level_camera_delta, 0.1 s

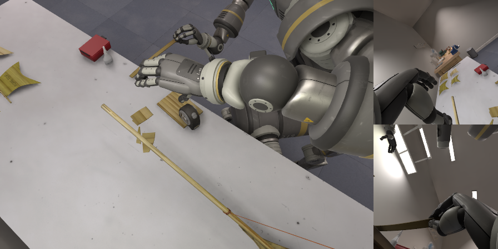R -28 687 758, -94 -1 -34, 1 -100 1, 0, tips 14 35 103, 18 44 106, 2 42 105, -10 38 102, -23 40 92. L -35 374 292, -41 89 20, 80 45 -39, 66, tips 12 0 104, 18 -79 105, 4 -78 106, -11 -79 102, -23 -80 90. Camera 1466, 1 87 49, 100 -1 0

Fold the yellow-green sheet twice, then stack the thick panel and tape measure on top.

R528500527500500501500t505534478i497477487m503486491r500500500l500500500 L500500500500500500501i500500500m500500500r500500500l500500500
